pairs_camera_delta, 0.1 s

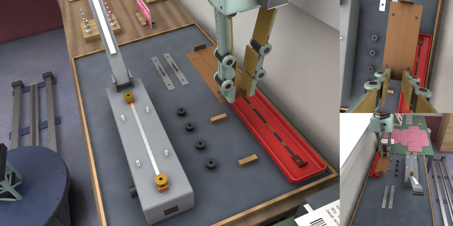R 123 -51 486, 9 68 73, 93 -31 17, 27. Camera 1245, -11 -68 -72

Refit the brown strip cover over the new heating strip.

position x=-24 y=+36 z=-31 rotation rx=-0.8 ry=+0.6 rz=-0.3 grip=-26
